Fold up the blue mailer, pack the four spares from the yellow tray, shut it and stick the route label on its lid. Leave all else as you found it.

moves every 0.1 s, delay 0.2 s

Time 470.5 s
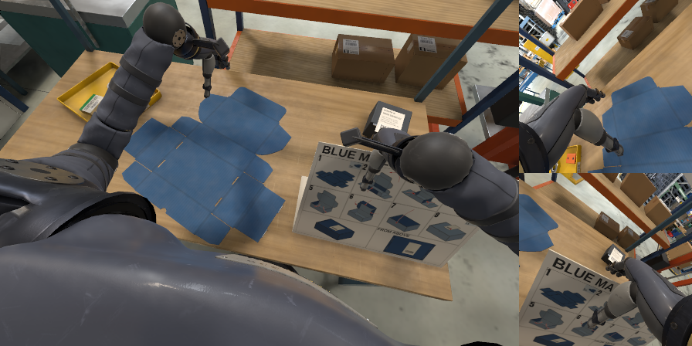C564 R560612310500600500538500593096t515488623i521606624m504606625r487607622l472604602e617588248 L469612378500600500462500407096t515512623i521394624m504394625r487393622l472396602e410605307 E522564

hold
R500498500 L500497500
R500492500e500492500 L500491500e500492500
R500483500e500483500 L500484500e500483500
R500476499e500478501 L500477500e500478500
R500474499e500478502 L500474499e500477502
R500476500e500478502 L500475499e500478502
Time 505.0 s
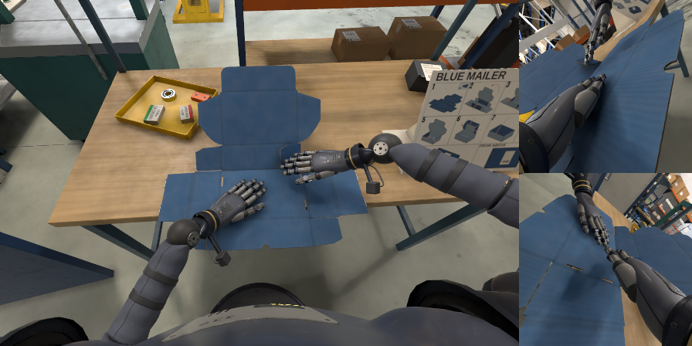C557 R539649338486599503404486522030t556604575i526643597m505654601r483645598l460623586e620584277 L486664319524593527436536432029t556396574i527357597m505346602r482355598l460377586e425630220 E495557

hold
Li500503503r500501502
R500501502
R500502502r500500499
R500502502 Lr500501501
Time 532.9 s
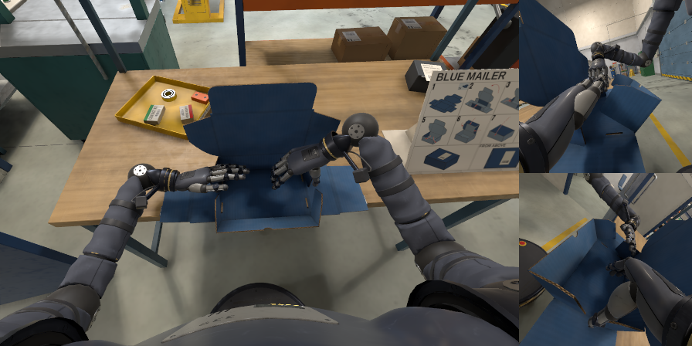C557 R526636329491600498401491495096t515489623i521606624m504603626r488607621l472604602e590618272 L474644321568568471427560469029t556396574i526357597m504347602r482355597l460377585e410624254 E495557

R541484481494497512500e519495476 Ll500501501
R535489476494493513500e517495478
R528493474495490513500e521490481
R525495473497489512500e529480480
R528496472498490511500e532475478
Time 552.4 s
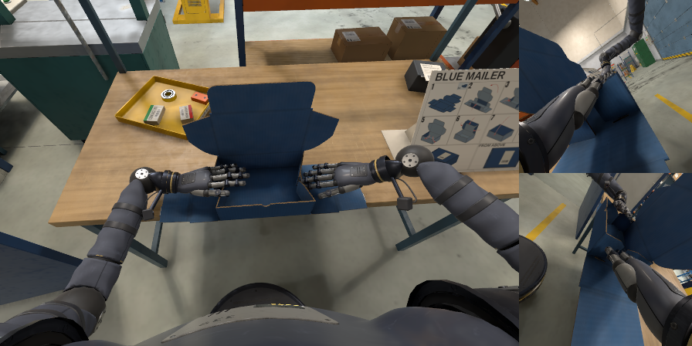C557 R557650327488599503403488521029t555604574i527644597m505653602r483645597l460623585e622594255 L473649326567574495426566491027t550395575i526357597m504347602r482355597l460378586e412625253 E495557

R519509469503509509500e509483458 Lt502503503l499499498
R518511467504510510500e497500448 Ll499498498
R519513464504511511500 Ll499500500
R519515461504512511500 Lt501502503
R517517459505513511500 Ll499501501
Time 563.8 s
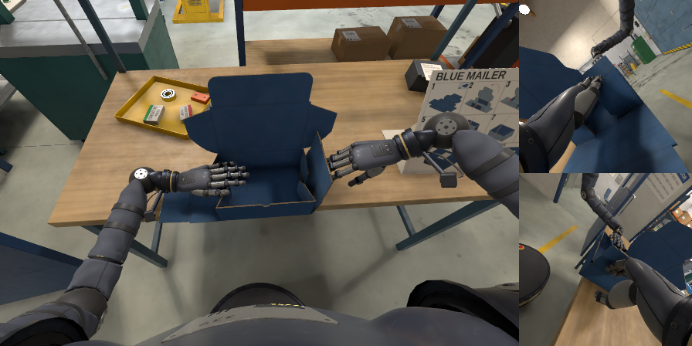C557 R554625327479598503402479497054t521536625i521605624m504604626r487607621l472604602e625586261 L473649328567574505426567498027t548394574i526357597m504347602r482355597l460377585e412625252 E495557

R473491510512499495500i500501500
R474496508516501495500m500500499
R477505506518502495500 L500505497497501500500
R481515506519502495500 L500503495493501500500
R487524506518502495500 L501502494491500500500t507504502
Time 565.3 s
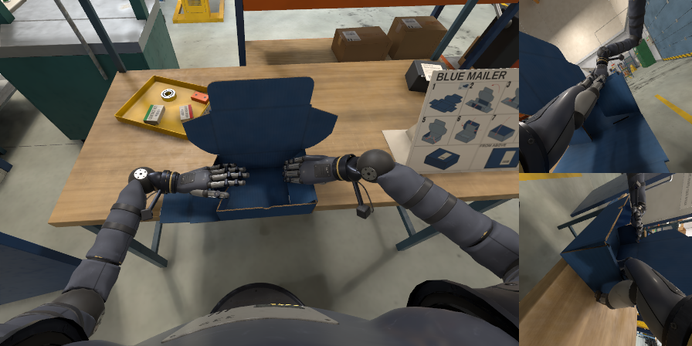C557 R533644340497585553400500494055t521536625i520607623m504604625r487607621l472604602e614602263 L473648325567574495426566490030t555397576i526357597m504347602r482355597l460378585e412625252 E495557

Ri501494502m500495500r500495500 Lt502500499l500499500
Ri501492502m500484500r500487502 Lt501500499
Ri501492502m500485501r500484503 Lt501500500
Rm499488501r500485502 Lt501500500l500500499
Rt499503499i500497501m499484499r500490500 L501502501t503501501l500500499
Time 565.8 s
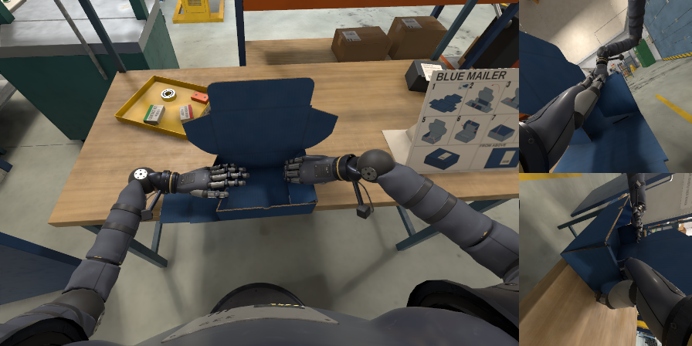C557 R533644340497585553400500494051t521536625i521604624m504599625r487601622l472604602e614602263 L473648325567574495426566490029t554396574i526357597m504347602r482355597l460376585e412625252 E495557

Rt499505498m499484498r500494499 Lt501500501
Rm499484498r500495498 Ll501500500
Rm500485497r500495498 Ll500501501
Rm501485497
Rm502485496 Lt501500500l500501502
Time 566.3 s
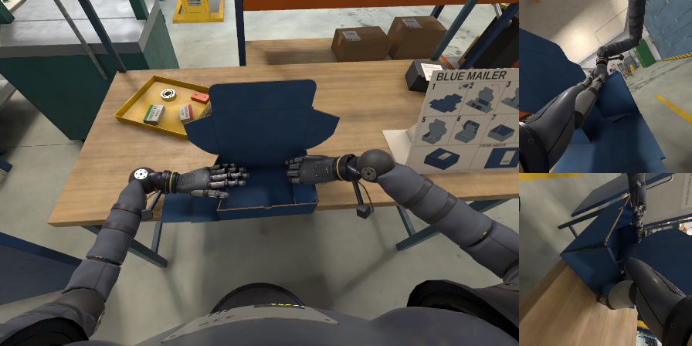C557 R533644340497585553400500494039t520536624i521598626m502582625r487584623l472604602e614602263 L473649325567574495426566489029t556396574i526357597m504347602r482355597l460377584e412625252 E495557

Lt500500501l500500501
Lt501500500
Lt501501500l499500500
Rt494495501i500499500m501503502r500497500l500498501 Ll500500499
Ri500497500r500495500l500497502
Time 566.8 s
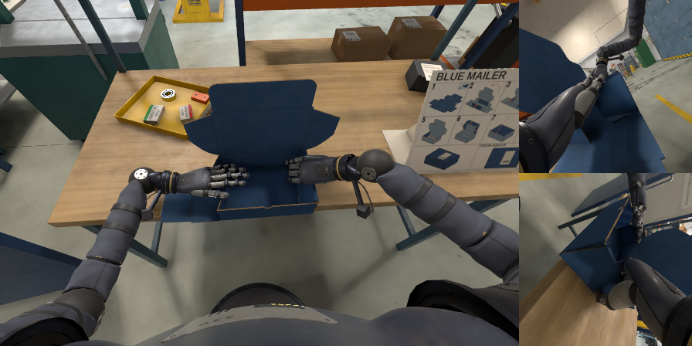C557 R533644340497585553400500494034t521536624i521598626m503572623r487581621l472604602e614602263 L473648325567574495426566489029t556396574i526357597m504347602r482355597l460377586e412625252 E495557

Rt495495500 Lt498499501
Ri500497499r500495500 Ll500500501
Ri500497500r500495500l500497502 Ll500501502
Rt500497500i500497500r500495500l501496502 Ll500501501
Ri500495500r500495500 Lt499500500l500501501
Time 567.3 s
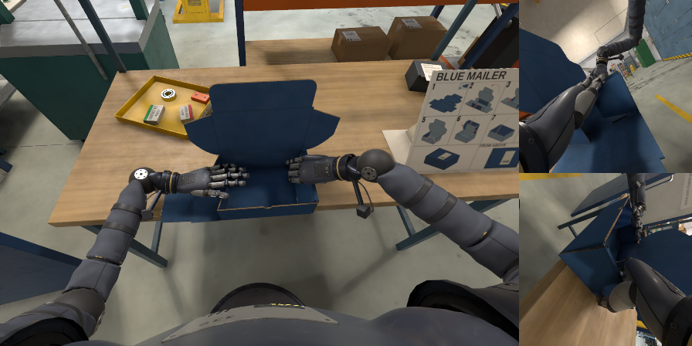C557 R533644340497585553400500494040t515530625i521594626m504576625r487575621l472602604e614602263 L473649325567574494426566489029t556396574i526357597m504347602r482355597l460377585e412625252 E495557

Rt500497500i500497500r500495500l500497501 Ll499500499
Rt500498500i500497500r500501500l500497502
Rt500498500i500496500r500501500
Rt500498500l500496502 Lt499500500
Rt500498500i500496500l500488502 Ll500499500
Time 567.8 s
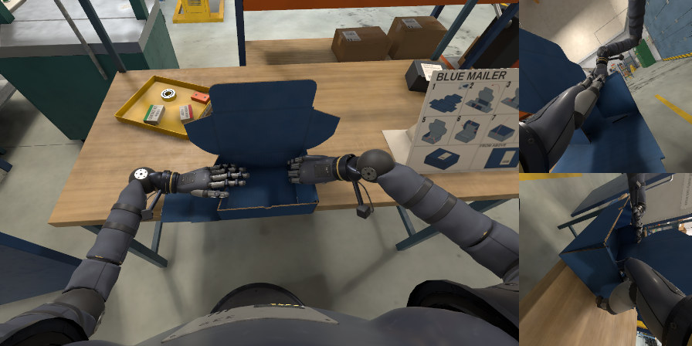C557 R533644340497585553400500494041t515527624i521589626m504576626r487571622l472596606e614602263 L473649325567574494426566490029t554396574i526357597m504347602r482355597l460378586e412625252 E495557

Ri500496500l500489502
Rt500498500i500496500
Ri500496500l500495500 Ll501502502
Ri500495500l500494500 Lt501500500l501503503
Rt500499500i500495500 Ll501502502
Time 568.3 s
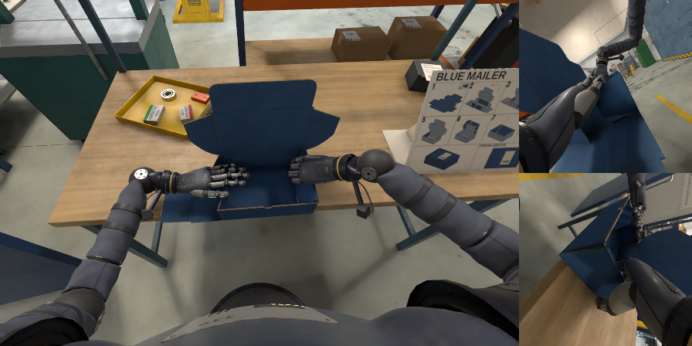C557 R533644340497585553400500494040t515524624i521583626m504576626r487572622l472584609e614602263 L473648325567574495426566490029t553396574i526357597m504347602r482355597l460377585e412625252 E495557

Ri500495500l500495500 Ll500499498
Rt501505499i500497499m500498499l500495500
Rt502519495i500490498m500494498r500498499 Ll499498497
Rt503532489i500483497m500491498r500497499 Ll500499500
Rt503531487i499482497m500490498r500497499
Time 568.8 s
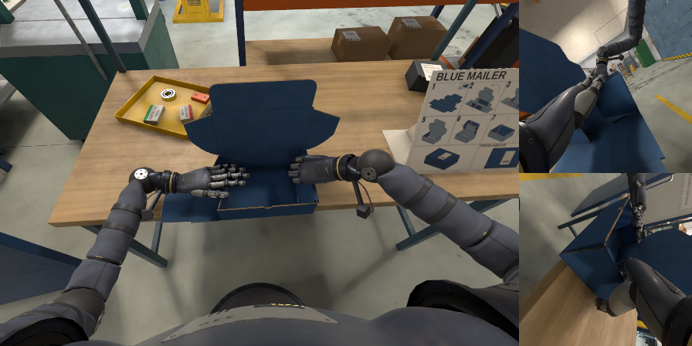C557 R533644340497585553400500494038t515524624i521578626m504575625r487572622l472576609e614602263 L473649325567574494426566490029t554396574i526357597m504347602r482355597l461378586e412625252 E495557

Rt503526488i499482496m500490498r500496500 Ll500500501
Rt503526488i499481495m500489497l501496500 Lt501500501l500501501
Rr500497500 Ll500502502
Rt504528487i500481495m501489497r500496499l500495500 Lt501501501l500502501
Lt502501500l499500499
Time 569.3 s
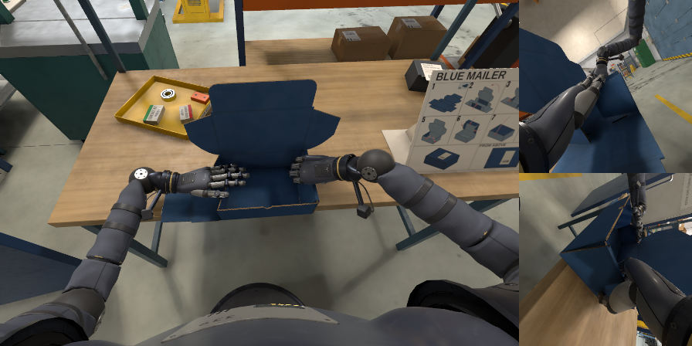C557 R533644340497585553400500494020t516536622i521572625m504570624r487568621l472573609e614602263 L473649325567574494426566490029t555396574i526357597m504347602r482355597l460377585e411625252 E495557

Lt501501500l499498497
Rt503527487i499484495m500490497r501497500l500498500
Ri499493500m499496502r500503500l500498500 Lt500500501
Ri500491499m500487494r500510500 Lt502501501
Rm500486493r501509499 Lt500500501
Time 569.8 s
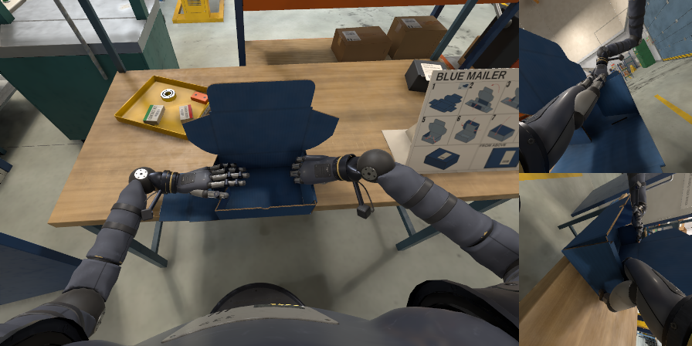C557 R533644340497585553400500494008t516542621i521565624m505565624r487565620l472568609e614602263 L473648325567574494426566489029t556396574i526357597m504347602r482355597l460377584e412625252 E495557

Ri500491498m500486493r500510500 Lt498500501
Rt503520489r500509500 Ll500500501
Ri500492499
Rr499503500 Ll501501502
L500502501t498500501
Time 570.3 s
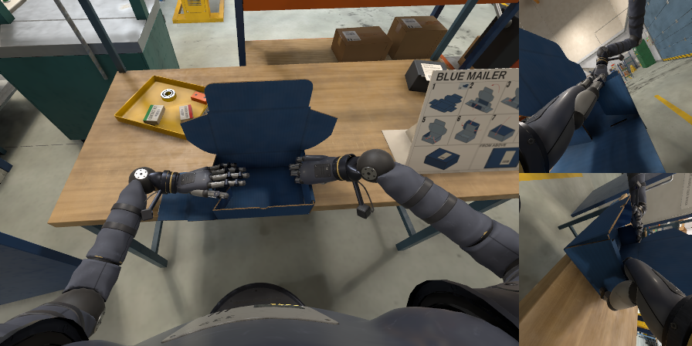C557 R533644340497585552400500493004t516545620i521564625m503564624r488578620l472566609e614602263 L473648325567574494426566489029t556396574i526357597m504347602r482355597l460376583e412625252 E495557

Lt498499501l501503503
hold
hold
Rt500495503i499495499m501500501r501494501l501494500 Ll500499498
Rt501508497i499487496m501497499r501486501 Ll499498497
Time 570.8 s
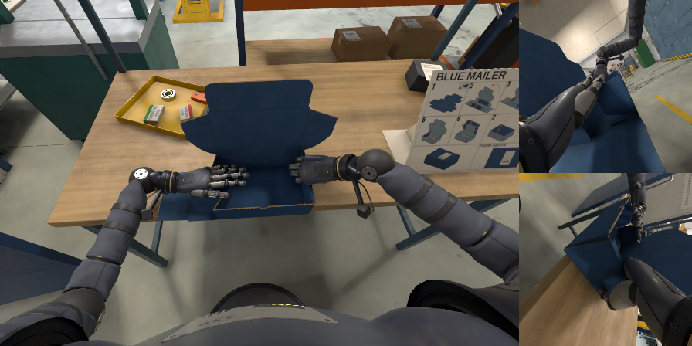C557 R533644340497585552400500493004t516545620i522564626m503564624r487581620l472566609e614602263 L473648325567574494426566490029t555396575i526357597m504347602r482355597l461379587e412625252 E495557

Rt503521490i498481493m501493498r500479501
Rt503521490i499485495m501495498l500499500
Rt502519491i499487495r500490500l500499500 Ll500499499
Rt503521489i500485494m500495498r501495498l500498499 Lt500501500l500499499
Rt503525487i499483494m500494498r501494498 Lt501500500l500499499
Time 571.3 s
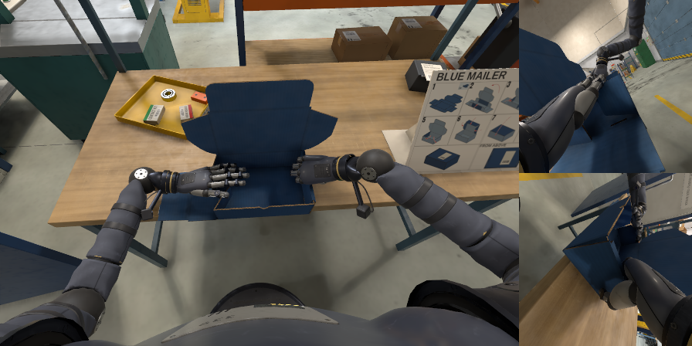C557 R533644340497585553400500494004t516543622i521562626m504563624r487562622l472562609e614602263 L473649325567574494426566489029t555396575i526357597m504347602r482355597l460377584e412625252 E495557

Rt504528484i499481493m500493497 Lt501500500l500500501
Lt499500500l500500501
Rt504529483m500492497 Lt500500501l500501502
Lt498500501
Lt499500501l501503503
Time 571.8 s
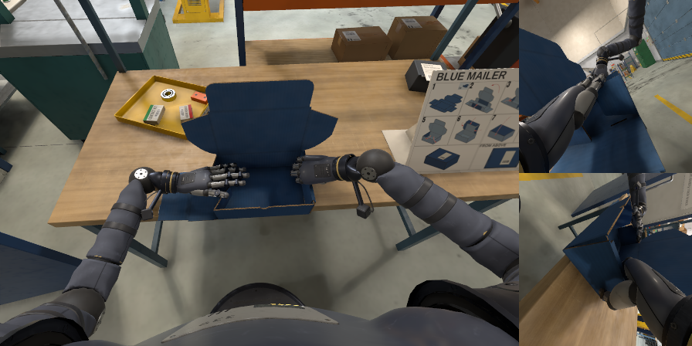C557 R533644340497585553400500493004t516543622i522562626m504562624r487562622l472562609e614602263 L473648325567574494426566489029t556396574i526357597m504347602r482355597l460376584e412625252 E495557

Lt495498500l501503503
Lt499500500l500502501
Lt501500500l499499498
hold
R501502501 Ll500498498
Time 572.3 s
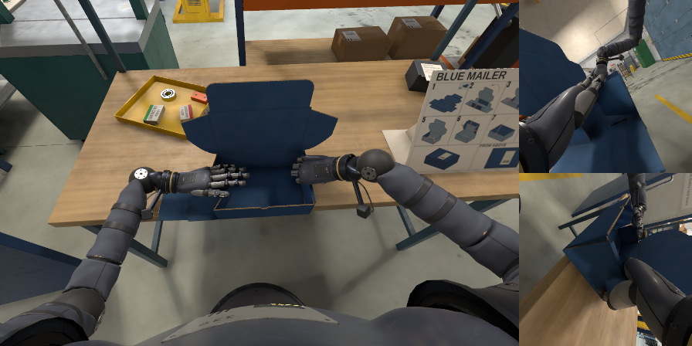C557 R533644340497585553400500493003t516543622i522562626m503562624r487562622l472562609e614602263 L473649325567574494426566490028t554395574i526357597m504347602r482355597l461379587e412625252 E495557

R501509501 Lt501501500
R500515500 Ll500499499
R501520500 Lt502501501l500500501
R501525500t505527485i498479491m501492497r501493498 Lt500500501
R501528500 Lt500500501l500501501
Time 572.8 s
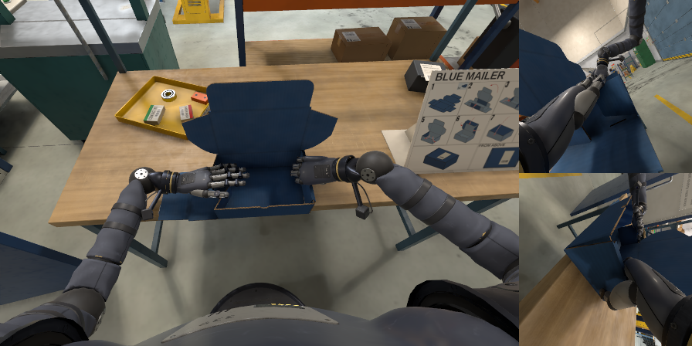C557 R533645341496584554400500493003t515543621i521561625m503562624r487562622l472562609e614602264 L473649325567574494426566489029t555396574i526357597m504347602r482355597l460377584e412625253 E495557

R501528501 Lt501500500l500500499
R502527501 Lt503501500l500501500
R502522501 Ll500499498
R502511501 Lt503501500
R502503501
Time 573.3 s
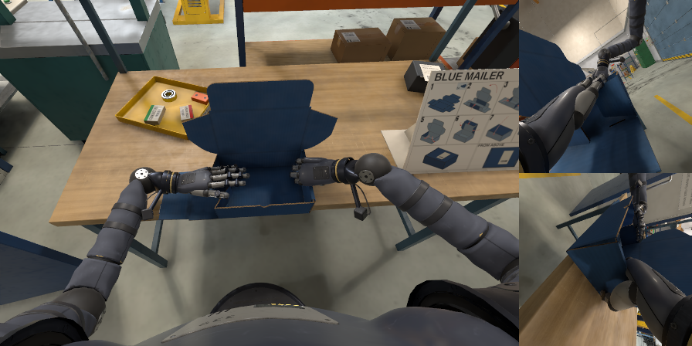C557 R533647341496584553400499494003t511542621i518560624m504561624r487561622l472561609e613603264 L473649326567574494426566490029t557396574i526357597m504347602r482355597l460379588e412625254 E495557

R502502502 Ll499498496
Ll499498496
R501503501 Lt499500500l499498496
Lt498500501l499498495
L499498501t497499501l499497494
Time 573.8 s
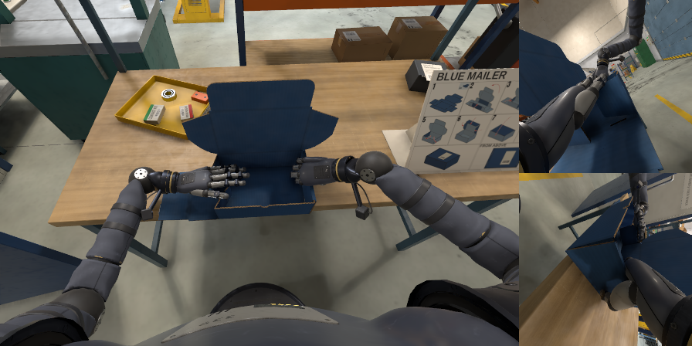C557 R533646340497585553400500493003t513542621i518560625m504561624r487561622l472561609e614602263 L473648325567574495426566490030t558397574i526357597m504347602r482355597l460379587e412625252 E495557

L493488500499499502500l499497494
L483479498500498505500l500498497e479492493
L467481495501496510500t500500499l501501502
Rt506528485 L456488493502494514500l501503505
L451491492503494516500l500502503
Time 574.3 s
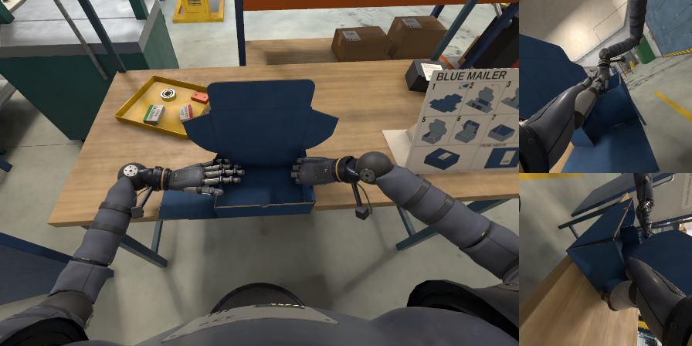C557 R533646340497585553400500494003t513542621i518560625m504561624r487561622l472561609e614602263 L468643324563578496422562488029t555396575i526357597m504347602r482355597l460375581e407623250 E495557

L452492491502494516500l500501502
L453495491501494515500
L457502489501493515500
L465512486499491515500
L477520486497490514500
